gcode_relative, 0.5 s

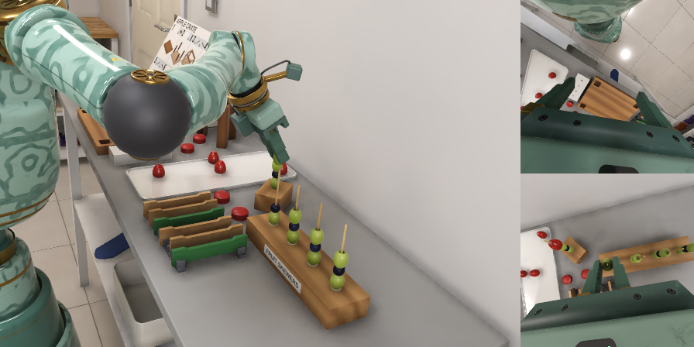R 375 -455 193, 47 -18 -86, -34 -94 1, 20. L 255 138 282, 0 0 -100, 0 100 0, 110. Base. Camera -282 -969 548, 69 58 -43, 67 -74 8

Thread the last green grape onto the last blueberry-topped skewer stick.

T1 G91 G1 X0.7 Y-2.5 Z-19.6 A0.0 B0.0 C0.0 S17.6
